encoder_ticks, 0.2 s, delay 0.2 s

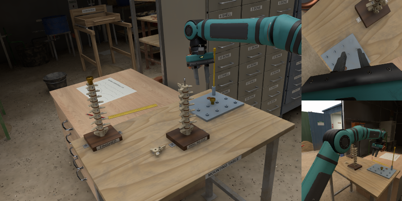R joints 15 32 62 7 100 24, 890 -191 163, -22 18 -96, 62 78 0, 35. Camera 338 740 605, 62 -66 -43, -76 -65 -10
2215,2412,2758,2124,3187,2324,35

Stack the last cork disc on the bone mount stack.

2227,2520,2647,1978,3271,1872,35
